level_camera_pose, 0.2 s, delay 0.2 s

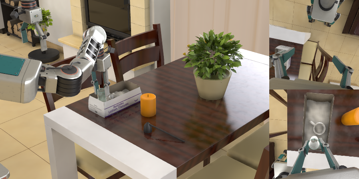R -172 868 1793, 5 99 9, 87 0 -49, 41. L -465 680 1877, 0 100 0, -69 0 73, 144. Camera 967, -1 43 90, 100 3 0
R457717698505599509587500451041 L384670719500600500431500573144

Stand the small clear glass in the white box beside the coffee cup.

R457723698505599509587500451035
